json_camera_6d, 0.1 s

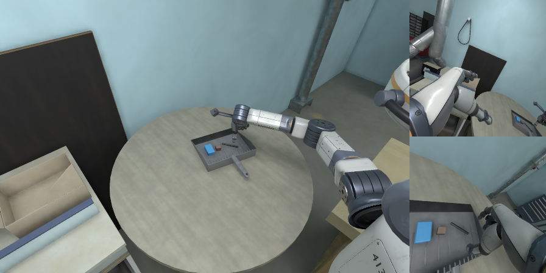R 138 -15 1044, -2 71 71, 24 -68 69, 47, tips 15 5 124, 15 90 125, 6 44 74, -10 40 66, -22 39 60. L -147 247 331, 16 -35 92, 92 39 -1, 96, tips 15 12 123, 21 -106 124, 4 -106 125, -13 -107 122, -28 -104 102. Camera 826, 1 -72 -70
{"right": {"position": [0.138, -0.015, 1.044], "rotation": [-0.971, -0.179, 0.157, 0.238, -0.684, 0.690], "gripper": 0.047, "thumb": [0.015, 0.005, 0.124], "index": [0.015, 0.090, 0.125], "middle": [0.006, 0.044, 0.074], "ring": [-0.010, 0.040, 0.066], "little": [-0.022, 0.039, 0.060]}, "left": {"position": [-0.147, 0.247, 0.331], "rotation": [0.356, -0.853, -0.382, 0.921, 0.390, -0.012], "gripper": 0.096, "thumb": [0.015, 0.012, 0.123], "index": [0.021, -0.106, 0.124], "middle": [0.004, -0.106, 0.125], "ring": [-0.013, -0.107, 0.122], "little": [-0.028, -0.104, 0.102]}}

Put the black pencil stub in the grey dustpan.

{"right": {"position": [0.146, -0.021, 1.016], "rotation": [-0.971, -0.179, 0.161, 0.240, -0.679, 0.693], "gripper": 0.047, "thumb": [0.015, 0.005, 0.123], "index": [0.015, 0.089, 0.124], "middle": [0.006, 0.044, 0.074], "ring": [-0.010, 0.040, 0.066], "little": [-0.021, 0.039, 0.059]}, "left": {"position": [-0.148, 0.247, 0.331], "rotation": [0.356, -0.853, -0.381, 0.921, 0.390, -0.012], "gripper": 0.096, "thumb": [0.015, 0.012, 0.123], "index": [0.021, -0.106, 0.124], "middle": [0.004, -0.106, 0.125], "ring": [-0.013, -0.107, 0.122], "little": [-0.028, -0.104, 0.102]}}
